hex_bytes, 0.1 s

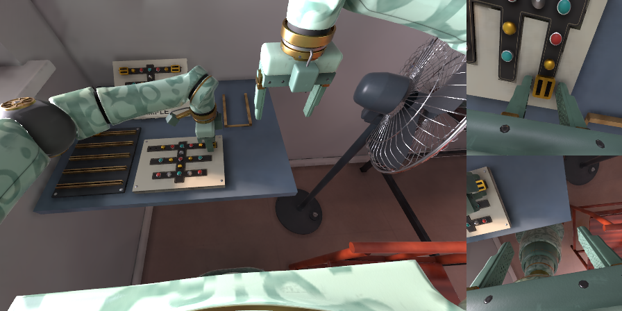R 101 262 282, 0 100 0, 100 0 8, 90. L -74 480 369, 2 100 0, -6 0 100, 34. Base. Camera 504, 0 83 55, 100 0 0

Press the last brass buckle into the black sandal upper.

8008008008008008002F08097FB7BC800800800B73800800800
